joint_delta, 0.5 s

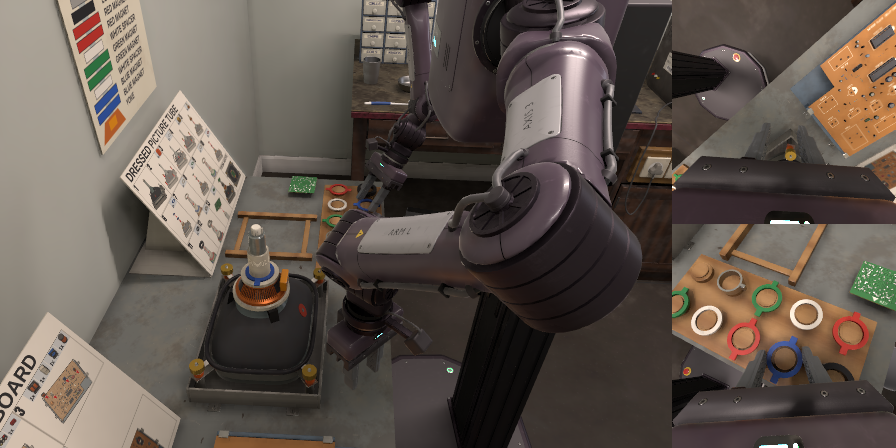R joints 23 72 -121 95 39 -8 -118, 193 -350 33, 49 24 -84, 44 -90 0, 50. L joints 76 74 -125 125 -49 -29 -97, 254 282 160, 0 0 -100, 76 66 0, 38. Torso joints 881. Base. Camera 322 775 834, -3 -79 -61, -100 3 2

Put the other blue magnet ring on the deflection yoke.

R568610515651390511379492 B500500500
